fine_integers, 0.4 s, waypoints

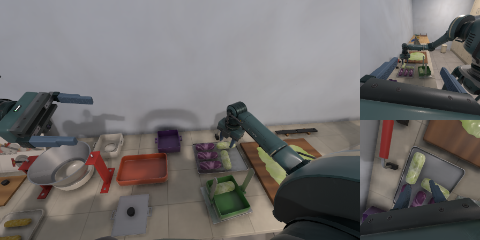R 471 -462 87, 10 -8 -99, -95 -30 -7, 47. L 451 60 418, -30 -94 -15, -92 33 -22, 110. Base. Head -25 38. Camera 107 -36 626, 71 -33 -62, -42 -91 0
47117,-46239,8720,25217,-18519,2080,4741,45095,5999,41805,9146,-16114,10720,11000,0,0,0,-4378,6662

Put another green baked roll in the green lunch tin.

48928,-49275,8022,20604,-23758,652,4741,45087,5992,41772,9148,-16114,10716,11000,-9,32,-1,-4379,6662
